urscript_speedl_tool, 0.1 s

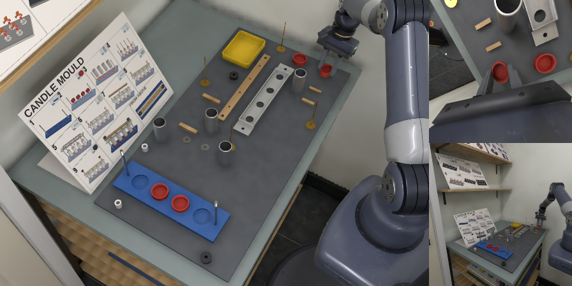R 364 1104 1027, -16 97 -20, -77 0 64, 33. Base. Camera 1166, 1 83 56, 100 -1 0

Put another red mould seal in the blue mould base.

speedl(in_tool([0.162, -0.014, -0.110, 0.09, -0.01, -0.34]), a=5)
rq_move(189)
set_base([0.000, 0.000, 0.00])
